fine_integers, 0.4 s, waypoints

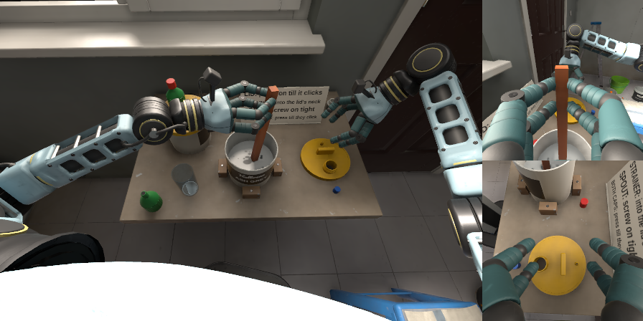R 539 -150 134, -16 55 -82, 96 27 0, 69, tips 19 -43 130, 19 43 131, -19 43 131, -19 -43 131. L 452 36 262, 49 -86 -12, -87 -50 0, 9, tips 19 12 130, 19 -14 131, -19 -13 131, -19 12 130. Base. Camera 120 15 579, 51 11 -85, 21 -98 0
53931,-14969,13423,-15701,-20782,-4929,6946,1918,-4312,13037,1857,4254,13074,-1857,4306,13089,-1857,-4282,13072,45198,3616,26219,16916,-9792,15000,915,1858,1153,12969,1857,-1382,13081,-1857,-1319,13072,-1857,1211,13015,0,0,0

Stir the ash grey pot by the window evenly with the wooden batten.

53944,-14974,13413,-15702,-20782,-4924,6990,1913,-4408,13023,1857,4281,13073,-1857,4353,13071,-1857,-4334,13053,45254,3669,26618,16956,-9828,14967,0,1858,-953,11866,1857,2307,10588,-1857,2255,10499,-1857,-2104,10811,-1,1,0
